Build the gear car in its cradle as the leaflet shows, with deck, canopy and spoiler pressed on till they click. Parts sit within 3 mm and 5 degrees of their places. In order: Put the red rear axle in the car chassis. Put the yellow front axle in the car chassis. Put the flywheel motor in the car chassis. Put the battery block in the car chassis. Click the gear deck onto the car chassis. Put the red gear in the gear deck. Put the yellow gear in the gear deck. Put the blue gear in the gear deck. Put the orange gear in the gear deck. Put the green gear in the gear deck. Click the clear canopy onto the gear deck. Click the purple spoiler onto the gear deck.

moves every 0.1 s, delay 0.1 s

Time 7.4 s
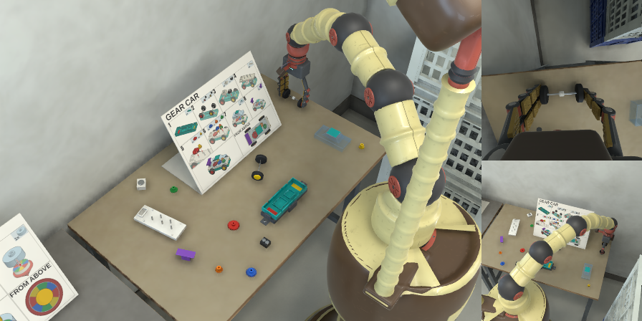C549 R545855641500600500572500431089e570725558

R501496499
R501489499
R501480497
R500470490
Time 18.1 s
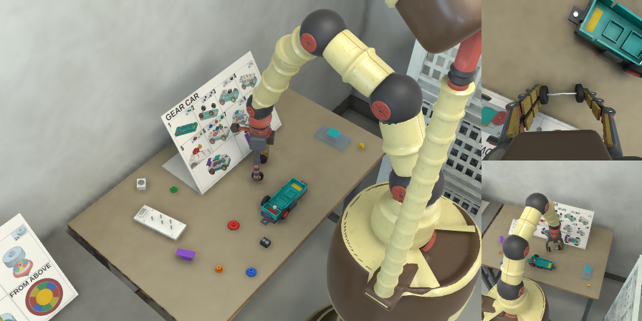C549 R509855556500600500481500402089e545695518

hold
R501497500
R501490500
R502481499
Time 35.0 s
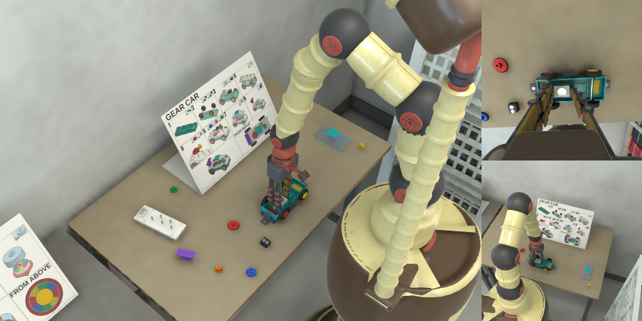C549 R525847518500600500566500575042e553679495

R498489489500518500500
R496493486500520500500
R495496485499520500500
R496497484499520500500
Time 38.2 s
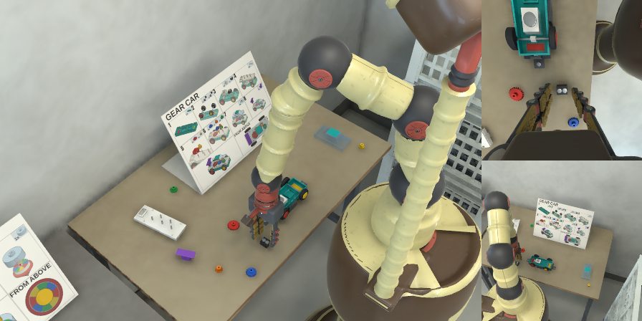C549 R511852483500600500577500437045e540683475

R502504500
hold
hold
R502498500499500500469
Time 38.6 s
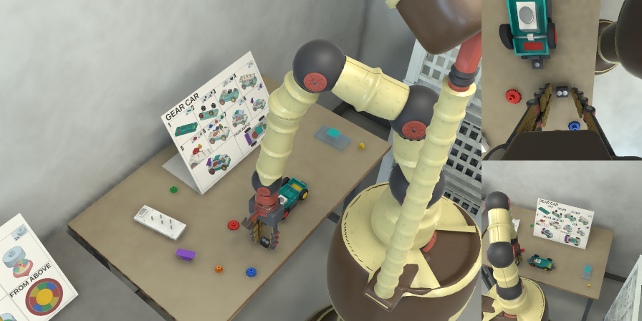C549 R511855483500600500577500437045e538685475

hold
hold
hold
hold
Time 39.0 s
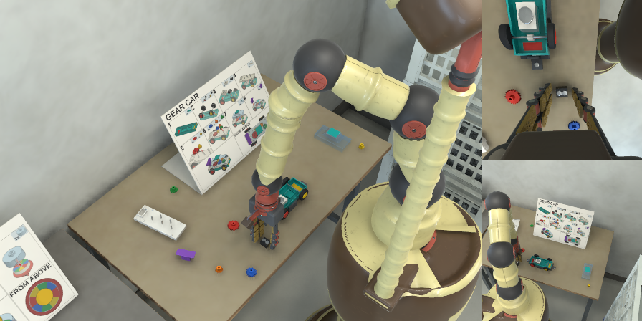C549 R512855483500600499577500436045e538685476

hold
hold
hold
hold
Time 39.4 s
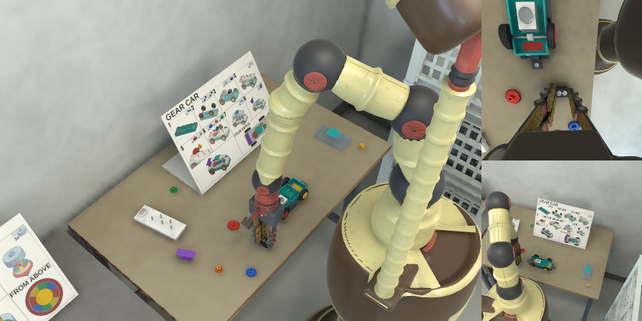C549 R512855483500600500577500437026e538685476

hold
hold
hold
R501494500
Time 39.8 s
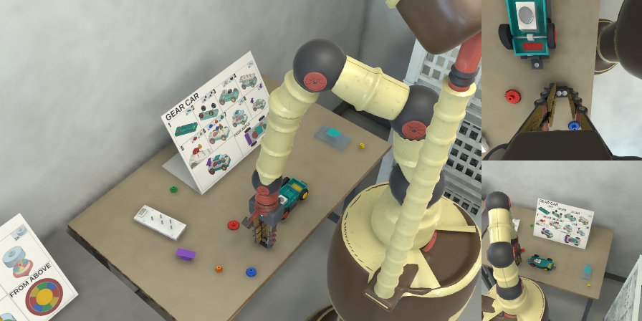C549 R512855483500600499577500437025e538685476

R501485500
R501478501500496501500
R502475503500490500500
R504477507500485500500
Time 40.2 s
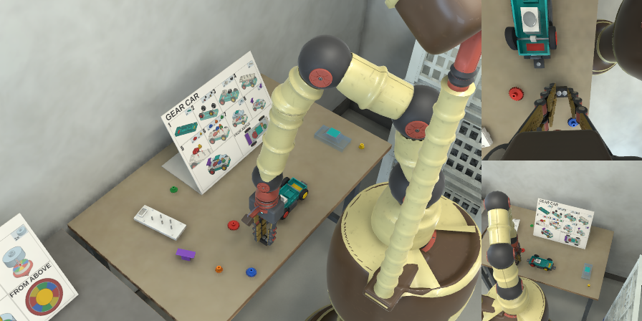C549 R512850483499600500578500438025e542681475

R506479512500483500500
R508483516500481500500
R509487519500481500500
R511491520500480499500
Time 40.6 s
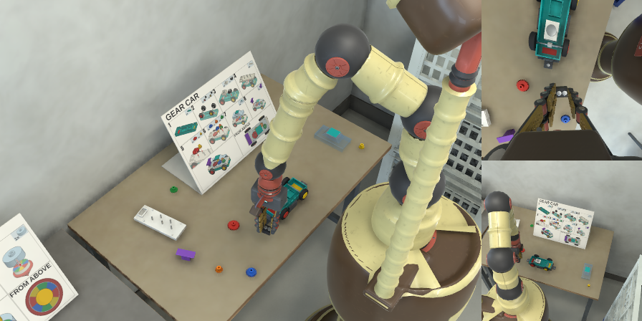C549 R513843486499600500589501455025e549675476

R511493520501480500500
R511494521501480500500
R511496521501481500500
R511497521500481500500
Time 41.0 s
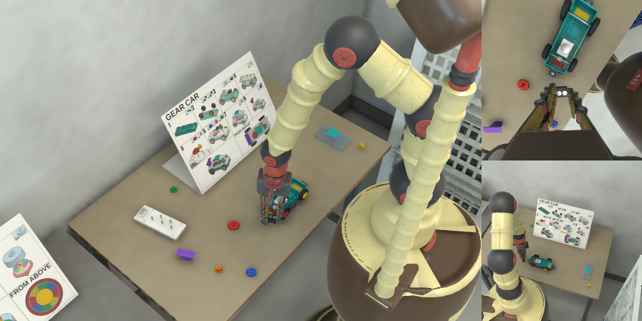C549 R518839495499600500599501485025e554673480

R511498521500481500500
R511499522500480500500
R511499522501480500500
R511499521501481500500
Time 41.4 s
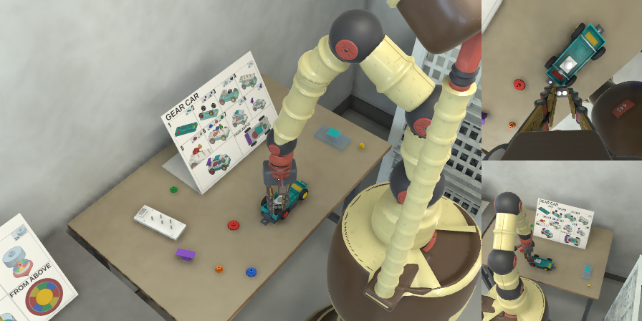C549 R522839504499600499599501512025e556673485

R511499521501481500500
R512500521500480500500
R512501522500480500500
R511501521501481500500
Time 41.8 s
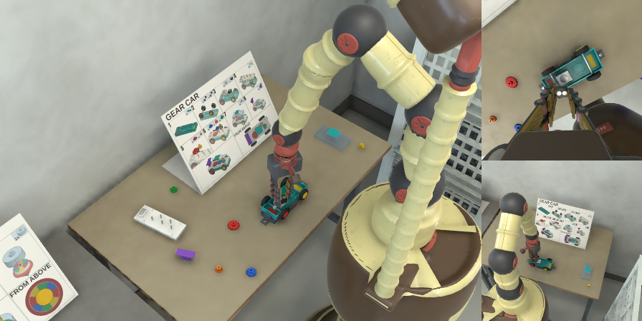C549 R526839513499600499592501539025e559673490

R511502521501481500500
R511503521501480500500
R511506521500480500500
R509508517501484500500
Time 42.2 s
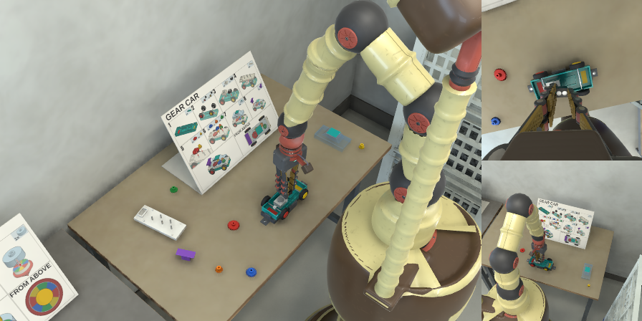C549 R530841522499600499578501563025e560675495

R506512511501490500500
R503510505501495500500
R502505501
hold
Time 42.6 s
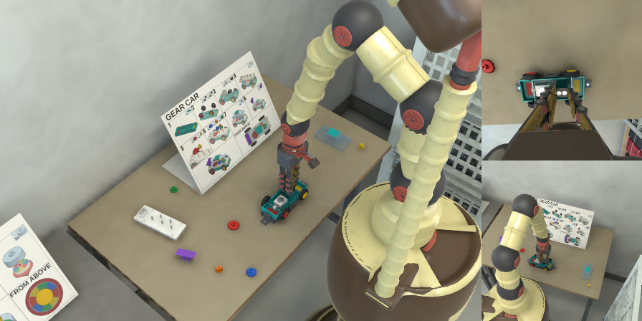C549 R533845527500600500566500575025e559679500

hold
hold
R501502501
R501505501
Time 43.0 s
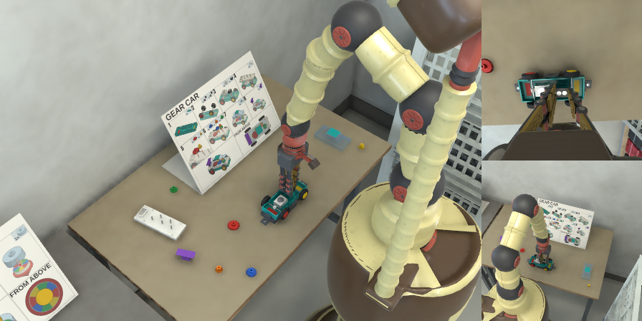C549 R533846527500600500566500575025e559679500

R502506501500499500500
R501505500
R501505500
R501505499
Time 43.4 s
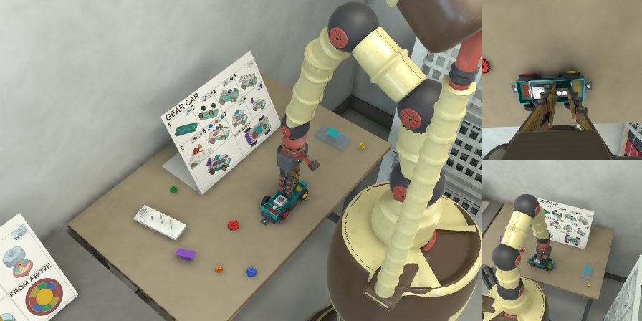C549 R533848527500600500565500576025e558681502

hold
R501500500
hold
hold
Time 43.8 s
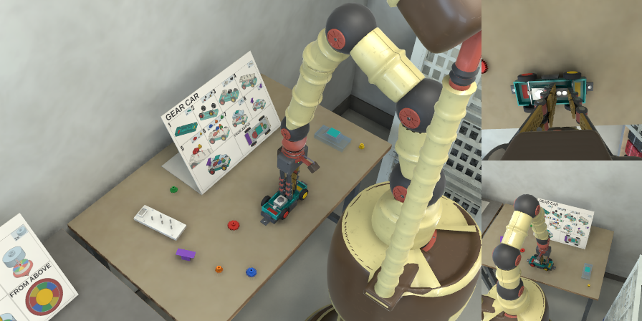C549 R533850527500600500565500576025e557682503

R501500500500500500510
R501500500500500500506
hold
hold
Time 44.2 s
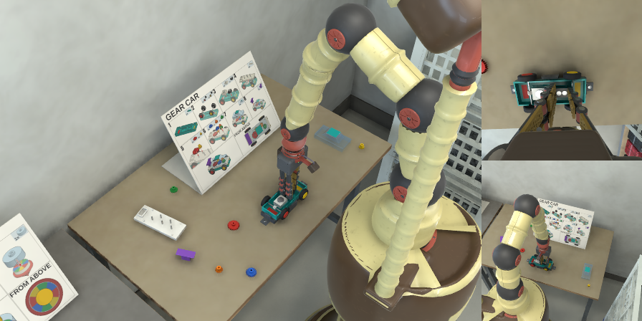C549 R533850527500600500565500576025e557682503

hold
hold
R502492500
R502482500
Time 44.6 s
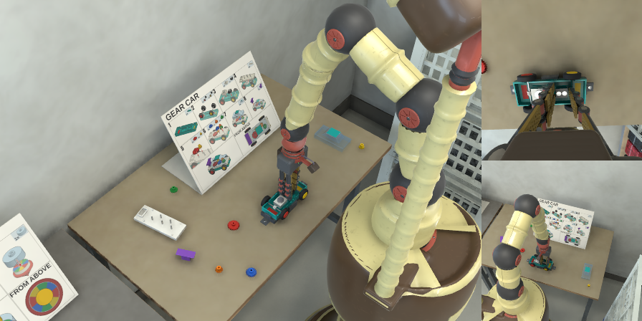C549 R533850527500600500565500576031e557682503

R492476498500500500540
R475479493500499500540
R459487489500498500540
R449493487500497500540
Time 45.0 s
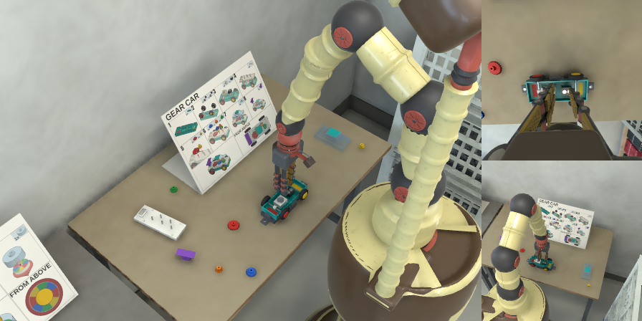C549 R527842525500600500565500576031e558677498

R446497486499496500540
R445498486499496501540
R446499486499497501540
R447499486500497501500
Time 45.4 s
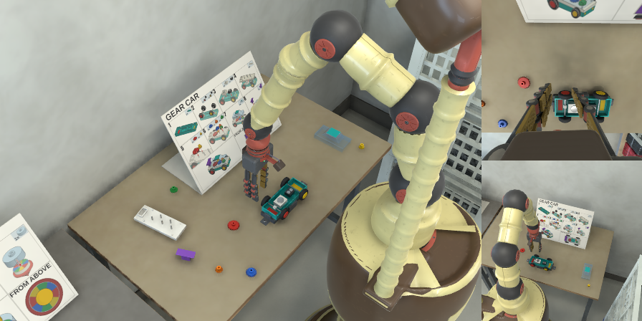C549 R507841521501600500561499579045e548680493

R446498486500497501500
R446499485500497501500
R445498486499497501500
R446499486499497501500
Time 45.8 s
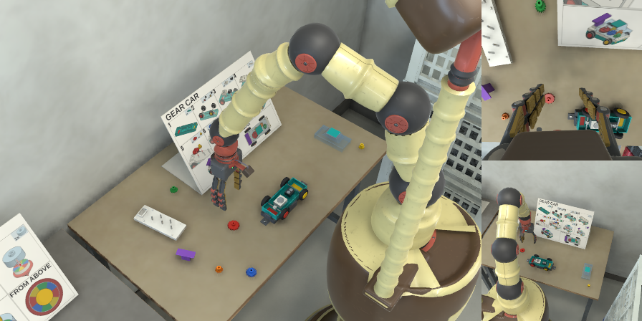C549 R484841515501600501558499581077e537685489

R446498487499497501500
R447499486500497501500
R446499486500496502500
R446500485500496502500
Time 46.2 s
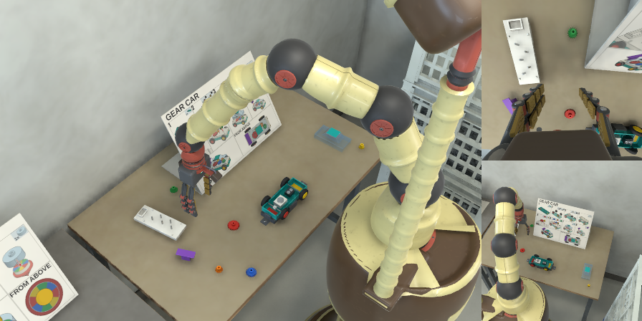C549 R459841509501600500554499584077e525692486

R448500486500497501500
R450502488500497501500
R460504490
R473507493
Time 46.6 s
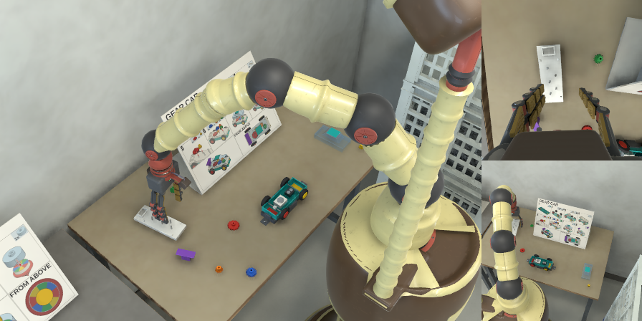C549 R437842504501600501550499587077e514702483

R486505496
R496502499499499501500
R501498500
R502497501500500501500
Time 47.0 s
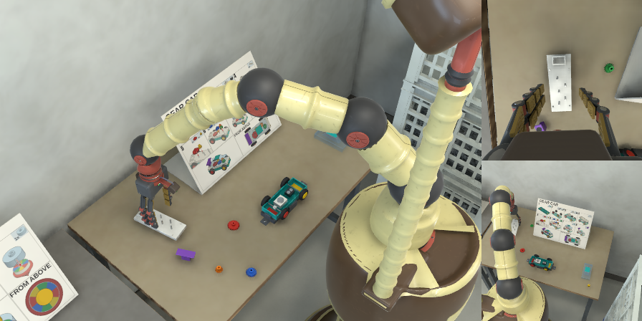C549 R431845503501600500549500587077e510708482

hold
hold
R498507499
R496515498
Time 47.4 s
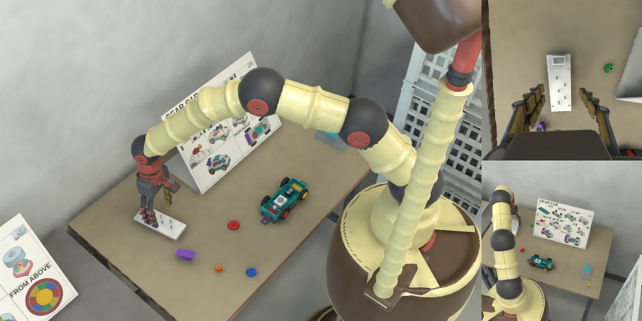C549 R431845503500600500549500587077e510708482

R498519498
R500517499
R501513500
R502511500
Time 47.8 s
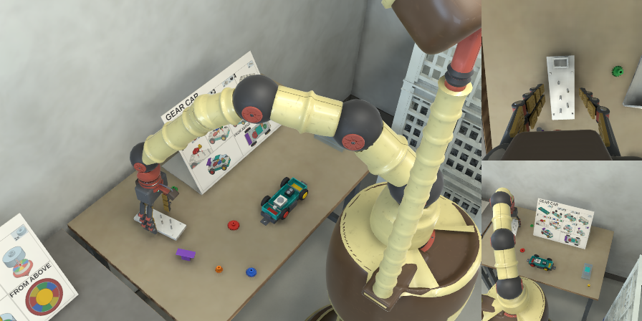C549 R430853502500600500549500587077e507713482

hold
R502501500
hold
R502498500500501500470
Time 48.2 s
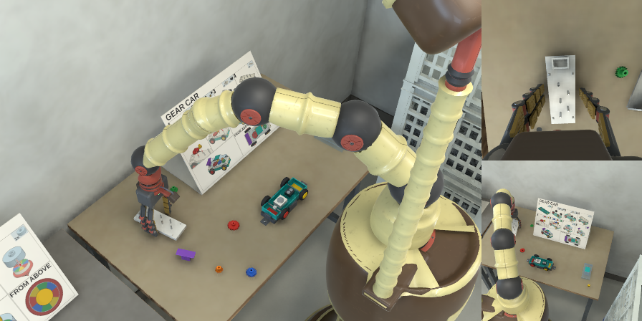C549 R430855502500600500549500587077e506715482

hold
R501498500500500501500
hold
hold
